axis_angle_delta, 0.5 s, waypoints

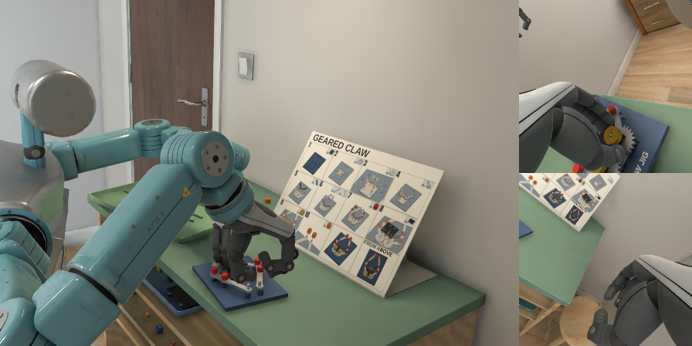R 490 -392 207, 0 0 -100, 99 15 0, 8, tips 18 30 107, 18 63 108, 6 43 74. L 531 6 57, 1 1 -100, 26 97 1, 29, tips 15 -25 124, 24 -69 125, 6 -69 125. Base. Camera 272 -1008 574, 30 90 -30, 95 -30 5

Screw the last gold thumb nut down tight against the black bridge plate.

right position: 0.0 0.0 0.0; thumb: 0.0 -0.1 0.0; index: 0.0 0.0 0.0; middle: 0.0 0.0 0.0
left position: -0.1 -0.1 -0.1; rotation: -0.02 0.00 1.00 47.7; gripper: 3.0; thumb: 0.0 0.0 0.0; index: 0.0 0.0 0.0; middle: 0.0 0.1 0.0
base: 0.0 0.0 0.0
